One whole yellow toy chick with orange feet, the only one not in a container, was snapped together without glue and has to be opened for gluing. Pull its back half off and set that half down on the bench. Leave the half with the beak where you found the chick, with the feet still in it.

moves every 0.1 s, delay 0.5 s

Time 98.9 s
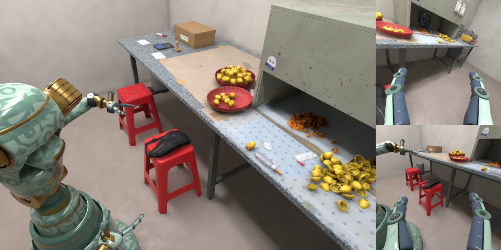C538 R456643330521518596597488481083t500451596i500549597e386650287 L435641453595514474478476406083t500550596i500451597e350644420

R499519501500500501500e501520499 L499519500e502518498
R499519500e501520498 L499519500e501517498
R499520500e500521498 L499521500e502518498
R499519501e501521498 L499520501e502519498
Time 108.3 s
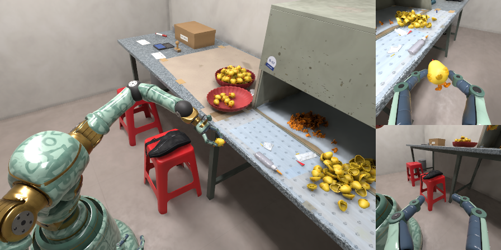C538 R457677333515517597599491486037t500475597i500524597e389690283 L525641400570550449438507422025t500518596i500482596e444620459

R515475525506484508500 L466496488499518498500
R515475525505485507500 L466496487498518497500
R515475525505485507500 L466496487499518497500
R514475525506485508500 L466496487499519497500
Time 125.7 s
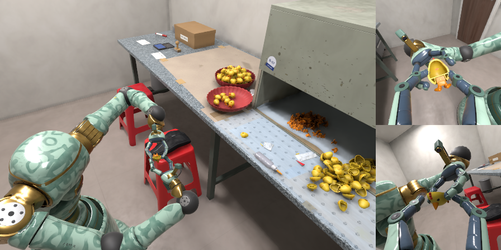C538 R474639378444476579572532561039t500475597i500524597e443670321 L473638379507534406401511496023t500517596i500483596e431633469

R505511465 L528498519502484503500i500512496
R498510470 L532500515502482503500t500492498i500512497
R495508477 L533502512502482503500i500511497
R495506483 L533502511503482503500
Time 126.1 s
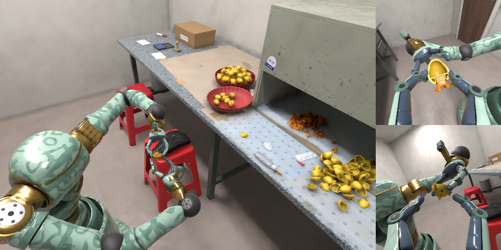C538 R476640375444476579572532561040t500474597i500525597e443670321 L474637382509534406401510494023t500517596i500483596e430634469

R496503490 L533501510503482503500t500493498i500511497
R497501495 L532501510502482502500i500510497
L532502511503482502500t500494498i500509497e514492494
L533502510503482503500i500508498
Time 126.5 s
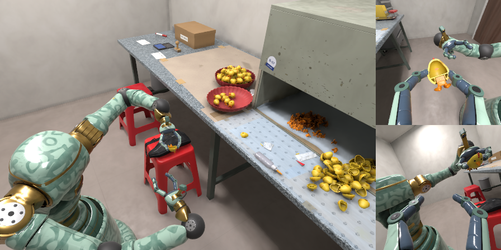C538 R477645361444476579572532561040t500474597i500525597e442670314 L488637390530537412405506471024t500517596i500483597e429635470

L533502510502482503500t500495498
L533500510502482502500t500493498i500511497
L533501510503482503500t500491497i500513496
L533501510503482503500t500490497i500516495
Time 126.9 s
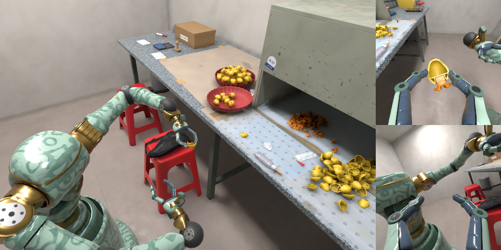C538 R476646358444476579572532561040t500474597i500525597e440672312 L503638395551542425416504446024t500517596i500483597e433631468

L532501510502482503500e520487483
L533502511502481503500i500515495e521490481
L533502511503481503500i500513496
L533501510503482503500t500492498i500512497
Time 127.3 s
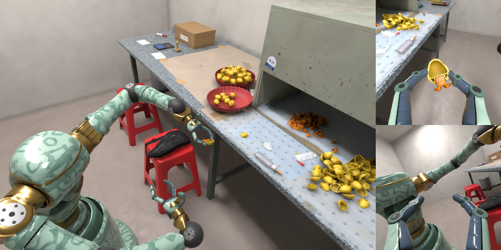C538 R476646358444476579572532561040t500474597i500525597e440672311 L519640400567547443434503425024t500517596i500482597e439626464

L533501510503482502500i500511497
L533501510503482502500t500493498
L533502510502482503500t500494498i500510497
L533503510502482503500t500495499i500508498
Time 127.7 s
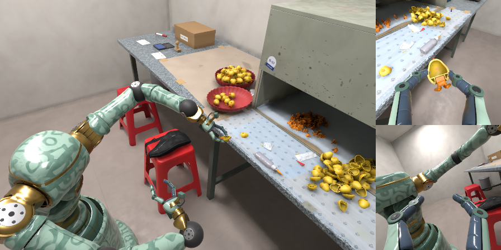C538 R476646358444476579572532561040t500474597i500525597e440672312 L535641405577553465457503410023t500517596i500483597e447620457

L527512508503483502500
L518528504503484502500
L510533503502487502500i500507498
L503527501501492501500t500495499
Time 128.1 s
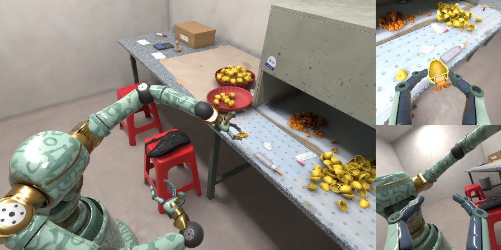C538 R477646358444476579572532561040t500474597i500525597e440672312 L552642411581558492486506401024t500517596i500483597e459615441

L499518500501496500500t500496499i500506499
L498511499500498500500
L497505499500499500500
Li500506498
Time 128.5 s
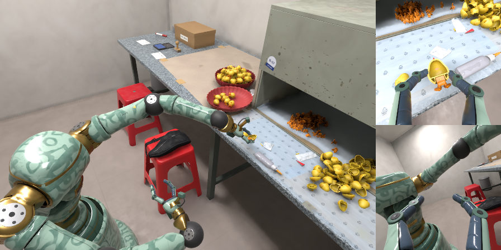C538 R477646358444476579572532561040t500474597i500525597e440672312 L562651413579561512507509401024t500518596i500483597e466618429

L498499500t500497499i500505498
Li500504499
Lt500496499i500506499
Lt500492498i500511497
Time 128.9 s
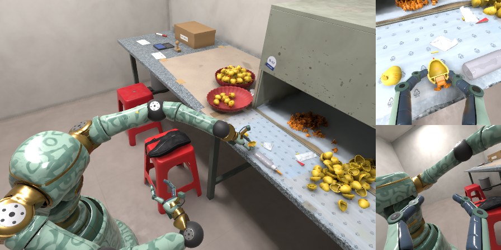C538 R476646358444476579572532561040t500474597i500525597e440672312 L563659414577561517513510401025t500518596i500482597e469622425

Lt500489496i500516494
L496498499t500490497i500515495
Lt500492497i500513496
Lt500493498i500512497
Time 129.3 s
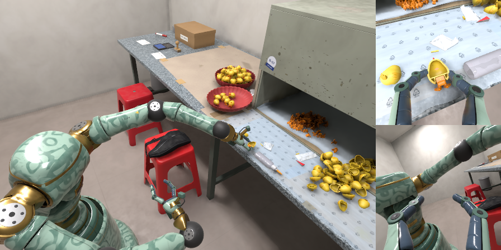C538 R477646358444476579572532561040t500474597i500525597e440672312 L563659414577561517514510401025t500518596i500482597e469622425

Li500511497
hold
Lt500493498i500510497
L498500499
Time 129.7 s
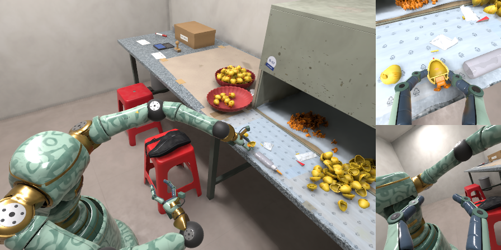C538 R477646358444476579572532561040t500474597i500525597e440672312 L562659414577561517513510401023t500517596i500483597e469622426

Lt500494498
L498500499
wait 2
Lt500492498i500512496
Lt500493498i500510497
Lt500498499i500503499
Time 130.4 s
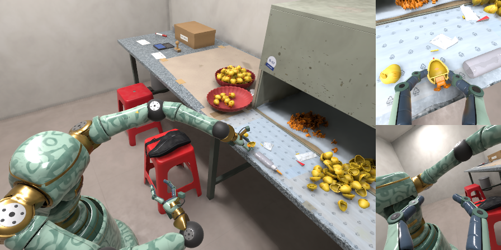C538 R477646358444476579572532561040t500474597i500525597e440672312 L562659414577561517514510401024t500517596i500483597e469622426

Lt500501500i500499500
Lt500503500i500497500
Lt500505500i500495500
Lt500508500i500492500
hold
Li500496500
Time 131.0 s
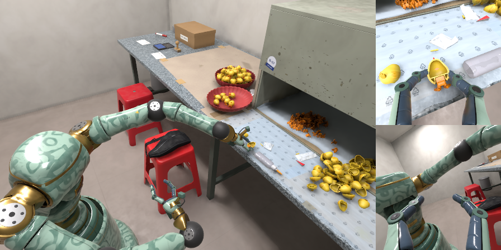C538 R477646358444476579572532561040t500474597i500525597e440672312 L562660414577561517514510401025t500518596i500482597e469622426

hold
hold
L497498499
L494495498
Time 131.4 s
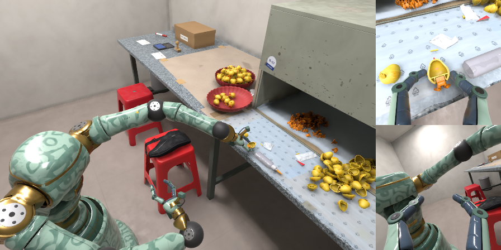C538 R477646358444476579572532561040t500474597i500525597e440672312 L562660414577561517513510401037t500524596i500476597e469622426

L488491498
L480483496
L473477494
L471474493
L473473493
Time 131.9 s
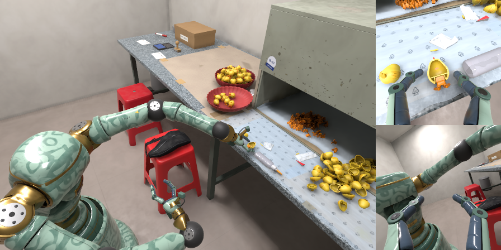C538 R477646358444476579572532561040t500474597i500525597e440672312 L562659413577561517513510401042t500527596i500474597e469622426

L478478495
L484484496
L491491497
L496497499
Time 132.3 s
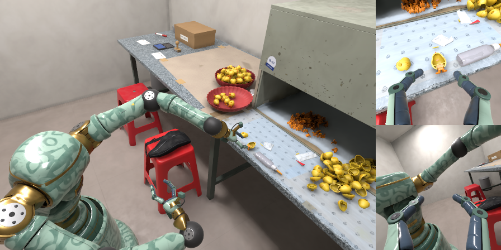C538 R476646358444476579572532561040t500474597i500525597e440672312 L553652412578561517513510401042t500527596i500474597e464615432

hold
hold
hold
hold
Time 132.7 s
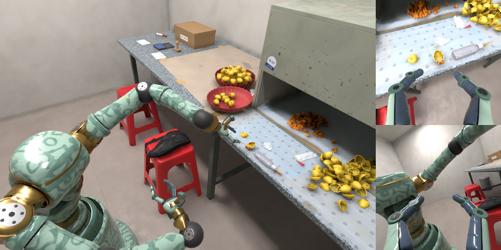C538 R476646358444476579572532561040t500474597i500525597e440672312 L545643410578561517513510401042t500527596i500474597e459609438

hold
L500499499
hold
hold
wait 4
